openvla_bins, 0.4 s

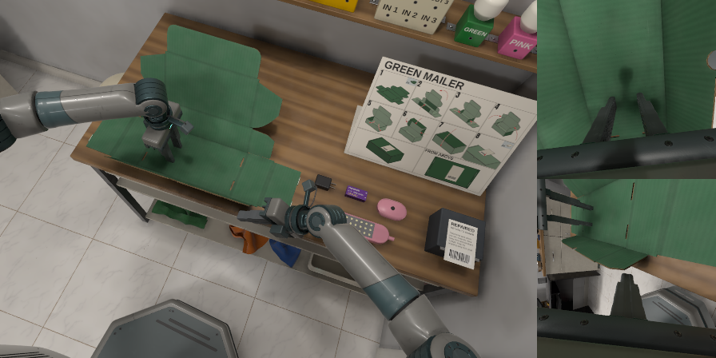R -68 99 933, -75 3 66, 58 51 64, 0. L -282 -82 1035, -5 41 91, -32 86 -40, 40. Base. Camera 1659, 5 -41 -91

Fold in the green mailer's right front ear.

120 71 150 129 128 128 1 128 128 129 128 128 128 81 128 128 128
